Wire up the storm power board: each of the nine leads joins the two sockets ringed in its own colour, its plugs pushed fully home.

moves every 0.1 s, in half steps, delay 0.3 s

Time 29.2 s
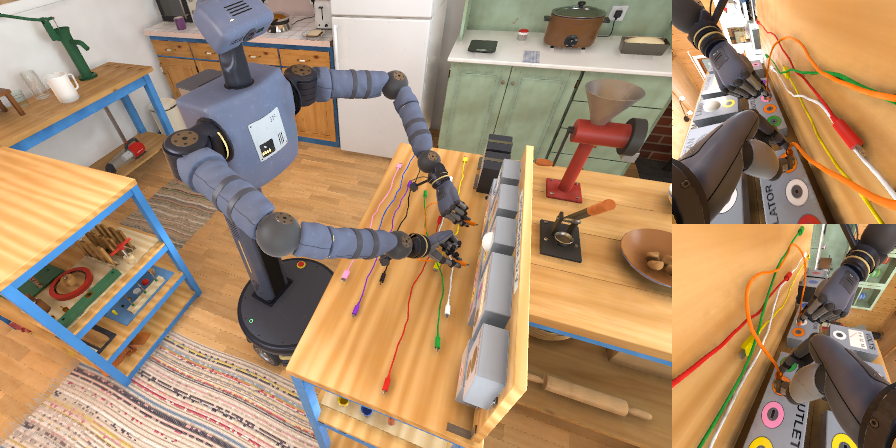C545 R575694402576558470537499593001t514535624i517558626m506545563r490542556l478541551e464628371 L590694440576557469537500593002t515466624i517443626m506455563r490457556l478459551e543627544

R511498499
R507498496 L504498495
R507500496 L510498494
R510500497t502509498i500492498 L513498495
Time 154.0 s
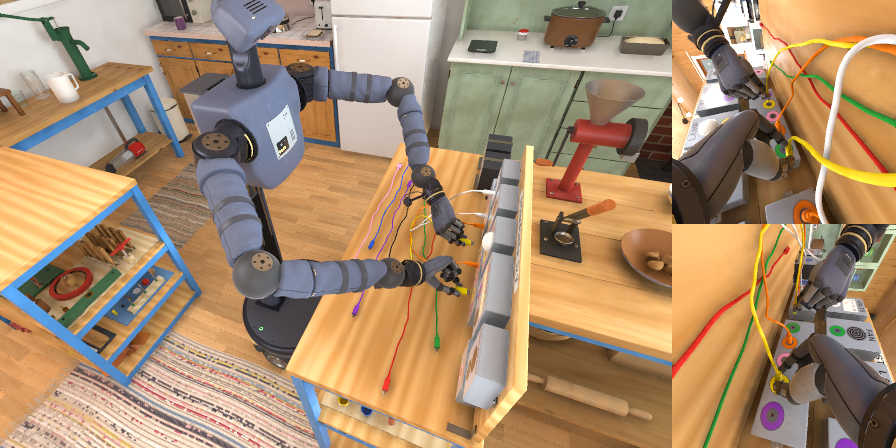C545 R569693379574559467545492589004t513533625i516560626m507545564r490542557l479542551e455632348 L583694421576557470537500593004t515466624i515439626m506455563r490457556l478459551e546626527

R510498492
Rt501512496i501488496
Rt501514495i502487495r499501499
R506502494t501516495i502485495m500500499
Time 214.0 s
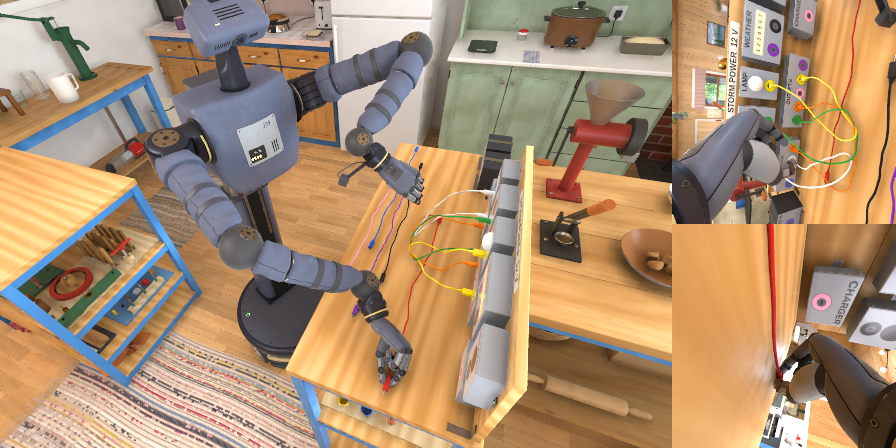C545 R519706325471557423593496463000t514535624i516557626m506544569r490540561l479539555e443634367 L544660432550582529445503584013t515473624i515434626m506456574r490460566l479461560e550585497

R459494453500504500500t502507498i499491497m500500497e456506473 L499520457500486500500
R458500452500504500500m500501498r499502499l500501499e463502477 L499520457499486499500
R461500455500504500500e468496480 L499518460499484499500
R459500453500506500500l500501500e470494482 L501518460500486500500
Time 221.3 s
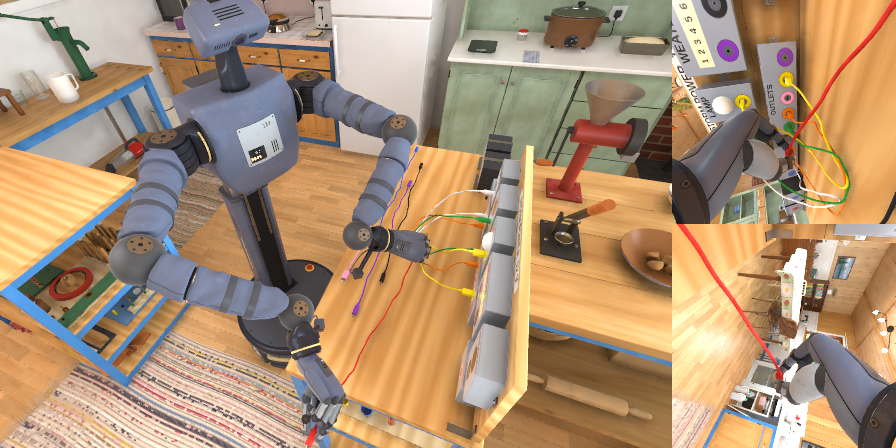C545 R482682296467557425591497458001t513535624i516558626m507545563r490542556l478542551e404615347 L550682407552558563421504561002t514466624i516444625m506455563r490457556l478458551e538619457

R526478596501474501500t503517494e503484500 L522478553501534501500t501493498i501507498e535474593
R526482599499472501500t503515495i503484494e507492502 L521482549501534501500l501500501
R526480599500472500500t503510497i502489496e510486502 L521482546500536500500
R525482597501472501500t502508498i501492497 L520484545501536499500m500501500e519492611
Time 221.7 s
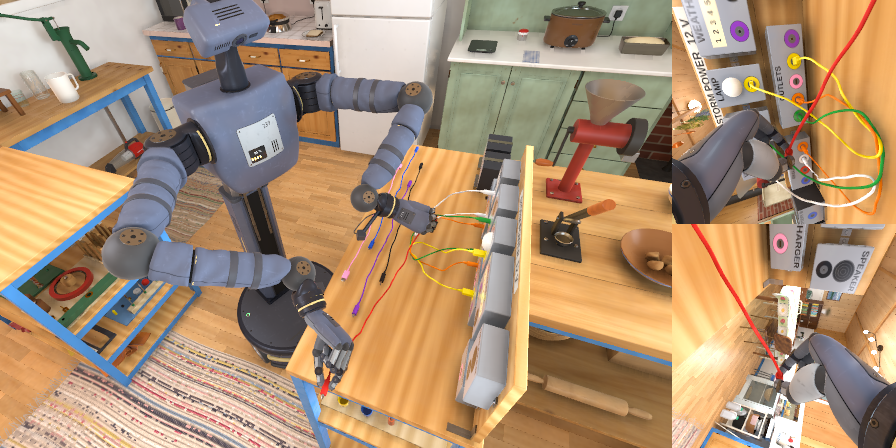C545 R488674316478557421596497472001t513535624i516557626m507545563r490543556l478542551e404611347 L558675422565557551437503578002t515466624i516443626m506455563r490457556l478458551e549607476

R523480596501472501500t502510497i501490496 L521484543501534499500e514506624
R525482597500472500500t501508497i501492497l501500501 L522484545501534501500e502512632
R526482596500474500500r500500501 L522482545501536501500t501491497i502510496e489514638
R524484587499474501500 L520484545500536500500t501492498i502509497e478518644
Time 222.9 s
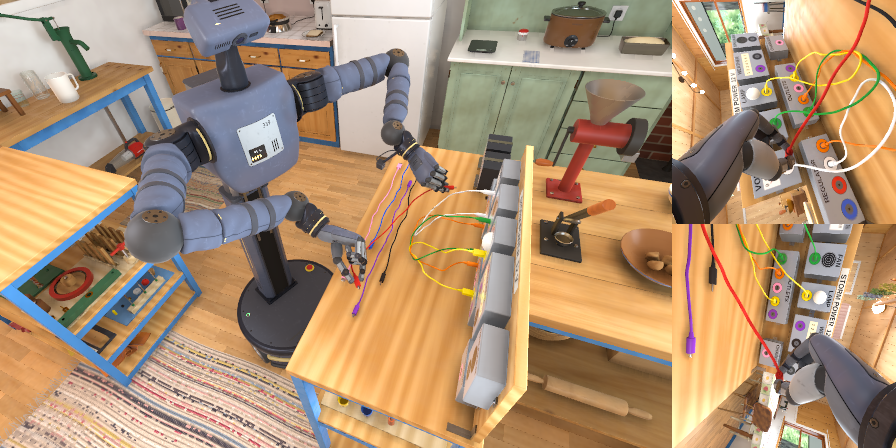C545 R503664369520556420597499524002t514535624i516558626m507545564r490543557l478542551e416605350 L571664448582557494507501600001t514466624i516444625m507455563r490457556l478458551e543611550

Lm500500501l500501500
B502500506
B505500520
B509500537
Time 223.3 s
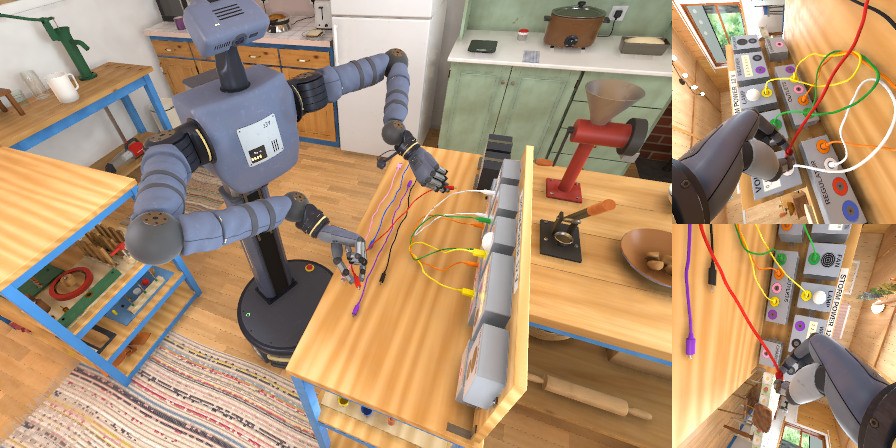C545 R503664369521557420597499524002t514535624i516558626m507545564r490543557l478542551e416605350 L571664447582557494507501600002t514466624i516443626m507455562r490457556l478458551e543611551

R504500502 L504502502 B512501551
R505500503 L504502505 B515501561
L502500506 B516501567
R501500502 B517501569
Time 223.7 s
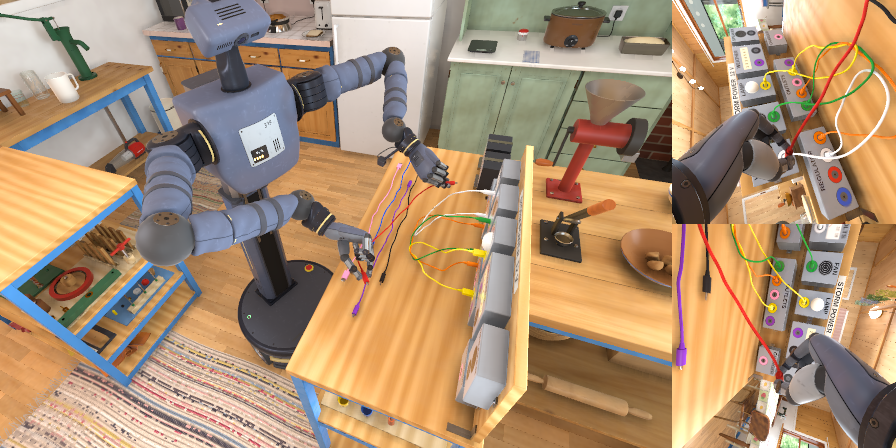C545 R510664372525557422596498530002t514535624i516558626m507545564r490543557l478542551e424605348 L574664454582557498502501600002t514466624i516443626m507455564r490457556l478459551e540611556

B516501568
B515501561
B512501550
B509500536
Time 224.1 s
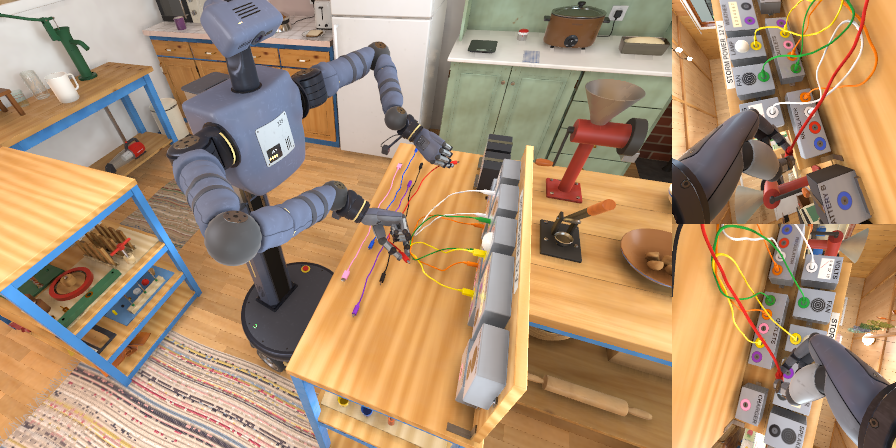C545 R536664388540557428588499548002t514535624i516558626m507545564r490543557l478542551e455605347 L582664481581557514482501598002t514466624i516443626m507455564r490457556l478459551e528612574

L497498497 B505500521
R494498496
L498498494
hold
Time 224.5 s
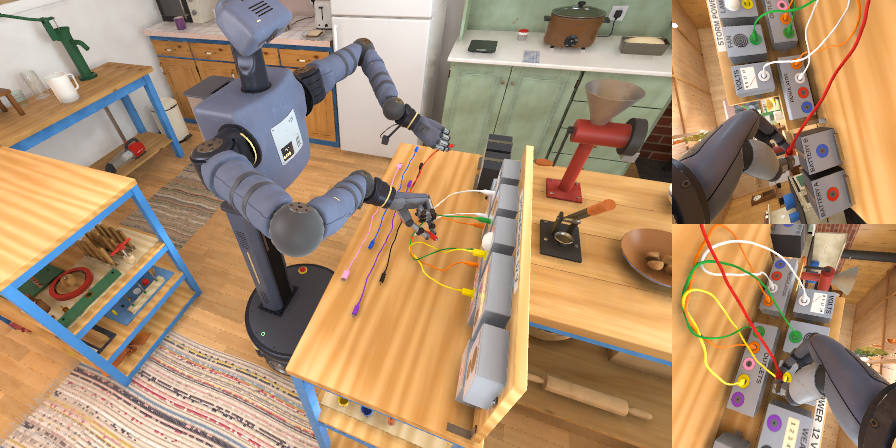C545 R553665403550557435580499561002t514535624i516558626m507545564r490543557l478542551e480605351 L584664503578557526467501594002t514466624i516443626m507455564r490457556l478459551e516612586

hold
hold
R512498528500494500500 L510500524500512500500
R521498556500488500500 L518498547501522502500
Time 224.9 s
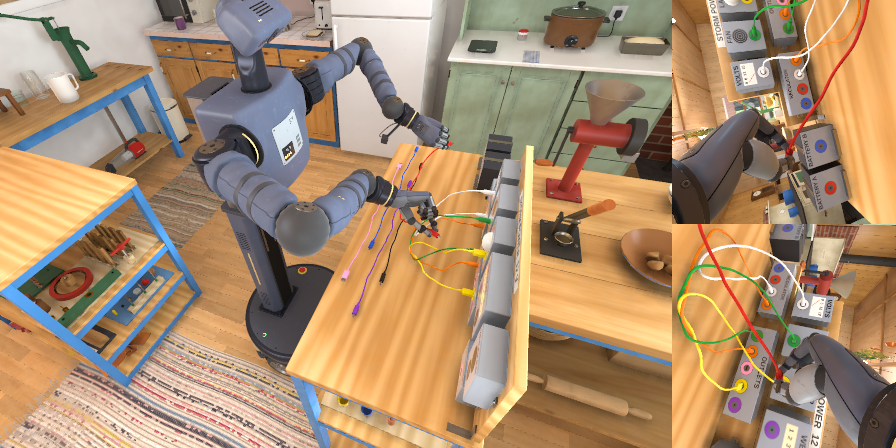C545 R553664404551557436579498562002t514535624i516558626m507545564r490543557l478542551e481605351 L583664504578557528466501594002t514466624i516443626m507455564r490457556l478459551e515611586

R528496581500482500500e545496546 L524498564501528502500t501492498i501509497
R530496589498480501500 L526496565500530500500t501490497i501511496m500500499
R527496573498484501500 L522496552499524498500t501488496i502512495l501499500
R519498550500488500500 L515498533500518500500t502486496i503514495
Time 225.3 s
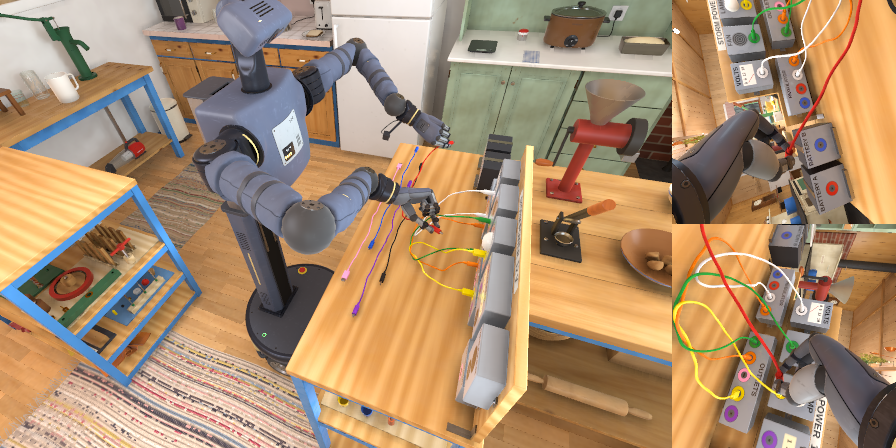C545 R556664410554557438576498565002t514535624i516558626m507545564r490543557l478542551e485606354 L586664508579557522473500596002t514466624i516443626m507455564r490457556l478459551e508613591

R515498537502490499500 L512498523500514500500t501492498i501508498
R514500535503490501500 L510498524500514500500i501507498
R514498540500490500500e517496526 L510498528500512500500t501493498
R514498540500490500500e515492525 L512498530500512500500m500500501
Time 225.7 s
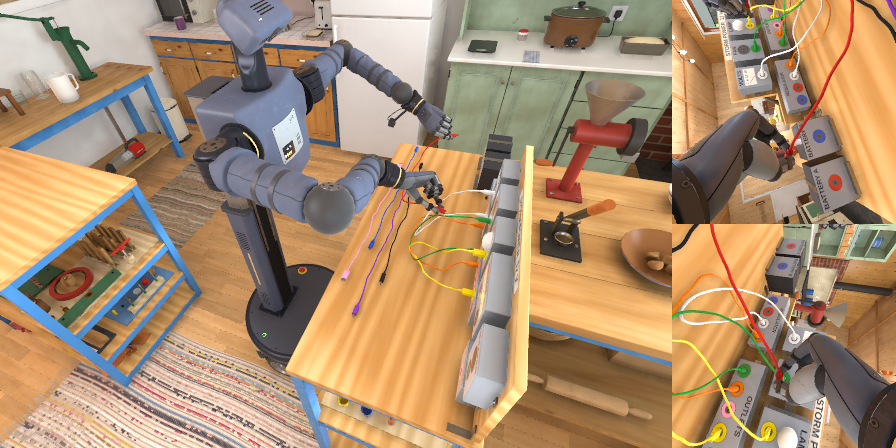C545 R562663426561556444568500573002t514535624i516558626m507545564r490543557l478542551e493605363 L590664519582557507491501600002t514466624i516444625m507455563r490457556l478458551e498615595

R514498540500490500500 L512498528502512499500e497498503
R514498535500492500500 L510498524500514500500e498494501
R514498535500492500500 L510498522500514500500
R516500541500490500500 L513498525500514500500
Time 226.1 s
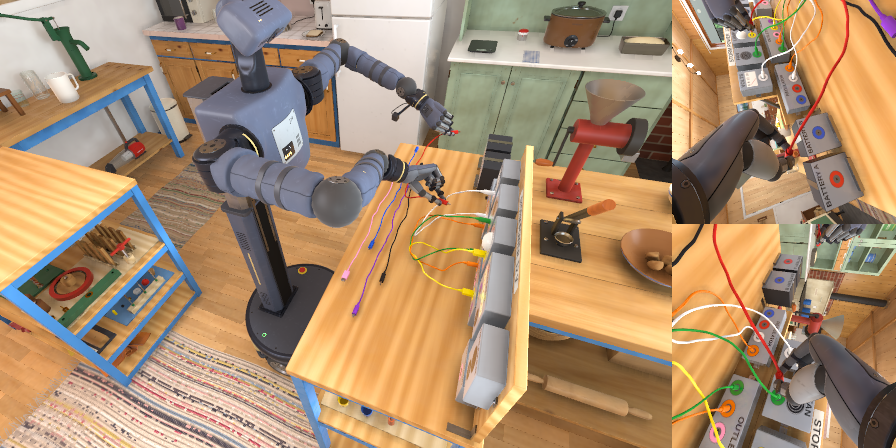C545 R565663434564557449562499578002t514535624i516558626m507545564r490543557l478542551e496605368 L593663524582557500500501600002t514466624i516443626m507455563r490457556l478458551e495614596

R524496564500484500500 L521500542501522502500
R533496586500480500500 L528506558501528502500
R539500596501478502500e528502564 L534518562500532500500
R536506587501480502500t502509498i502491498e523502562 L534526556499530498500
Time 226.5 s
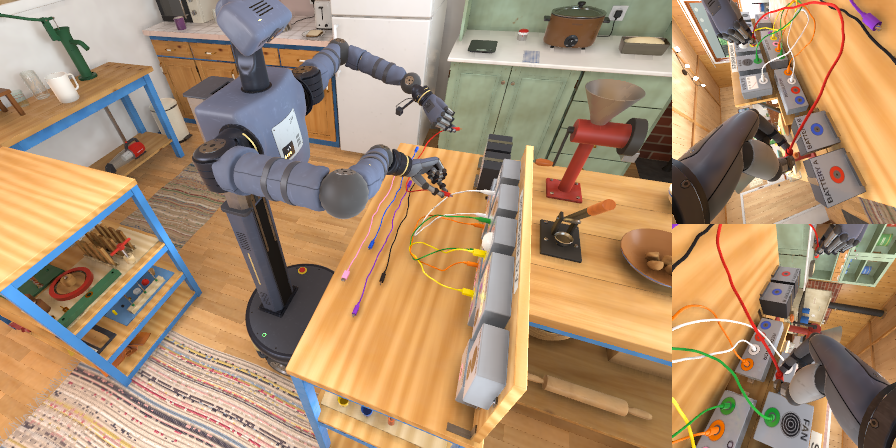C545 R568663443568557453557500582002t514535624i516558626m507545564r490543557l478542551e500605374 L595663530582557492510500600002t514466624i516443626m507455564r490457556l478458551e494614596

R524508553500486500500t502511497i502489497m500500499 L522520533499518498500e535496486
R511508520t502512497i502487496r500500499 L508514510
R503506503t502514495i502485494 L501508497502502499500
R501510502502498499500t501509498i501490497l500500499 L500510500
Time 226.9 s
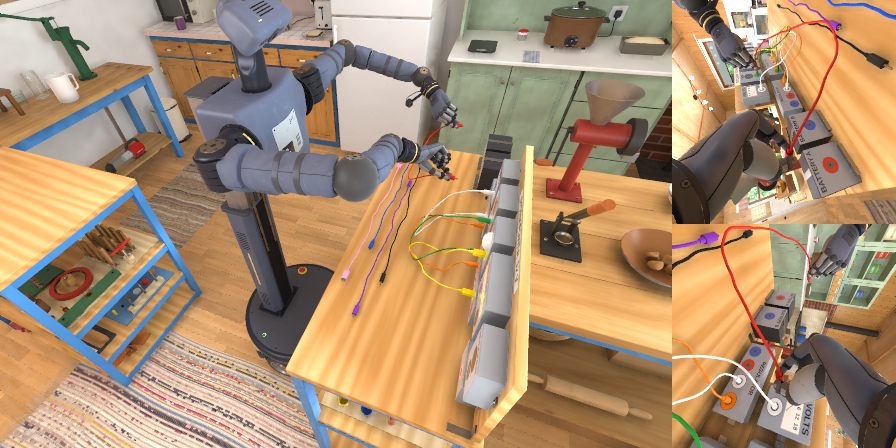C545 R576663462573558464544500590001t514535624i516558626m507545564r490543557l478542551e505606387 L602666541578557474531501595002t514466624i516443626m507455564r490457556l478458551e501615594

R506508506t501508498i501492497e500516500 L503510503
R509510508500496500500e501520502 L506512504e508500497
R507510508l500500501e501518504 L505510502500502500500e511494494
R506506506m500500501r500500501e501516504 L504508499e513494494
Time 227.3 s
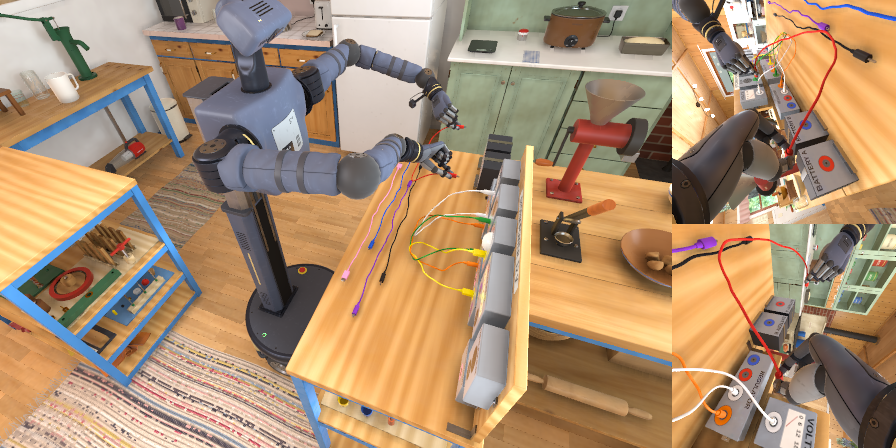C545 R578665465574558466542500591001t515535624i516557626m507545563r490543556l478542551e506607390 L603669543577557472534500594002t514466624i516443626m507455564r490457556l478458551e504614593

R504510507500498500500e502520506 L502510499502502499500e509502495
R506508506e501518504 L503510501500502500500e509506495
R506510506500498500500e501516504 L503514503e506510498
R504510507e499516504 L503518503e505516496
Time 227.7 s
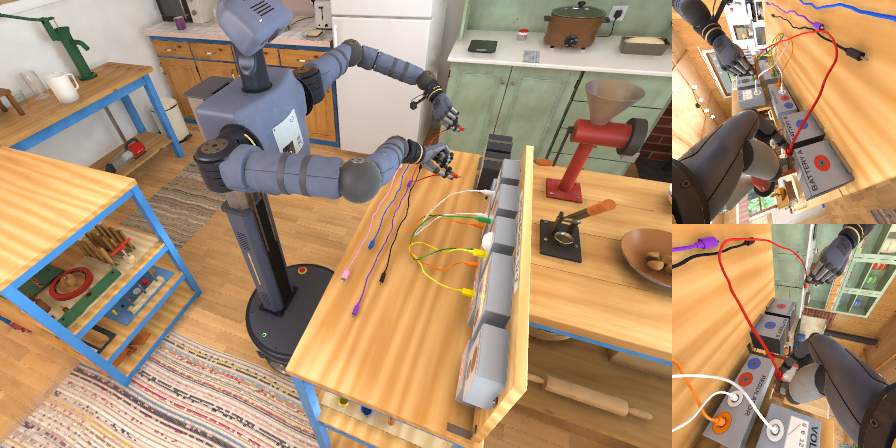C545 R580667467575558467540500592002t515535624i516558626m507545563r490543556l478542551e507611390 L604671543577557471535500594002t514466624i516443626m507455564r490457556l478458551e506614592

R506510506500498500500e500518506 L503518503500502500500e507516496
R506510506e500518506 L503514503e507512496
R514530504500498500500e498544505 L509526501e512518492
R525568498e489592504 L511560496e520542485
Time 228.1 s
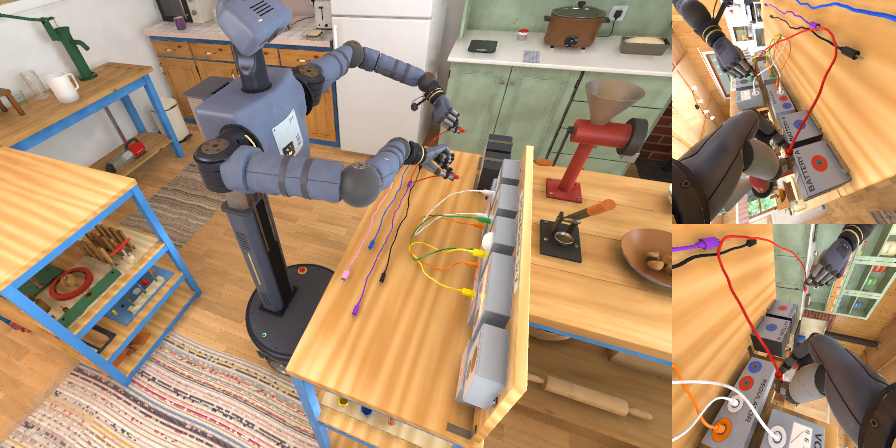C545 R581669469575558468539500592002t515535624i516558626m507545564r490543557l478542552e507615391 L605674544576557470536500593002t514466624i516443626m507455564r490457556l478458551e507616591

R535588490500498500500t501509497i502491497e480616509 L520574491e526558478
R540588486e473612513 L533566486e530566469
R542566481t501511496i502489496m500500499r500500499e475588519 L538546483500500500500t502492498i501509497e533560466
R546544480t501513496i502487496l501500499e482560523 L538530483i501508497e532552464
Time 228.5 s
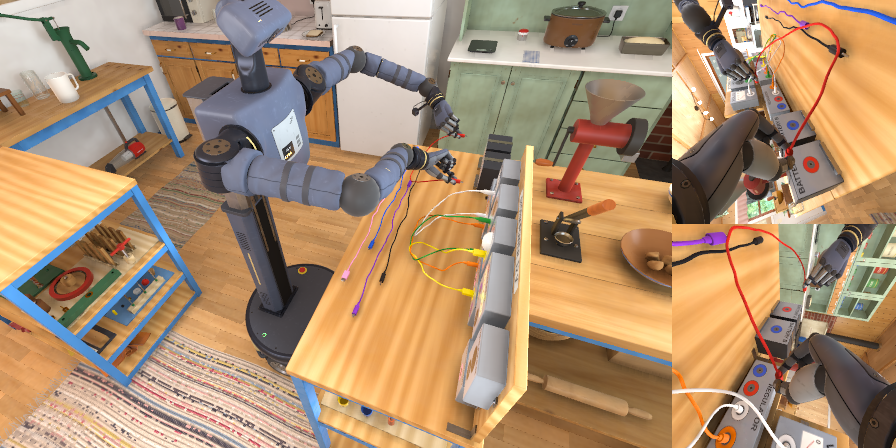C545 R585677469576558469538500593002t515535624i516558626m507545564r490543557l478542552e506626393 L607681544576557470537500593002t514466624i516443626m507455564r490457556l478458551e510621589

R544524481t501514495i502486495e493532522 L535514484e528542465
R537514483t501516494i502484494e499510517 L530510488r500500501e521532469
R524506490t501514496i501486495e504498511 L521506493e514520480
Rt501508498i501491497e501498504
